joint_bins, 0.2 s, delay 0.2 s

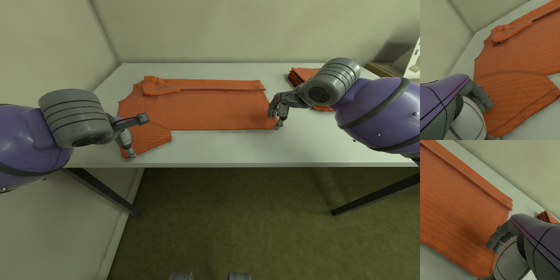R joints 93 55 -53 110 -132 78 -133, 586 -231 834, 2 0 -100, 100 0 2, 51, tips 15 14 125, 21 80 126, 4 80 126, -13 81 122. L joints 89 60 -56 137 39 -107 89, 467 240 834, 3 2 -100, -86 -50 -3, 52, tips 15 -13 124, 21 -80 125, 4 -80 125, -13 -81 121. Torso joints 285. Base. Head 0 49. Camera 201 0 1164, 66 0 -75, 0 -100 0

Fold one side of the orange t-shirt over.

127 128 128 128 127 127 128 137 128 128 128 128 128 128 128 128 128 128 128 128 127 129 128 128 127 129 128 138 128 128 128 128 128 128 128 128 128 128 128 128 128 128 128 128 128 128
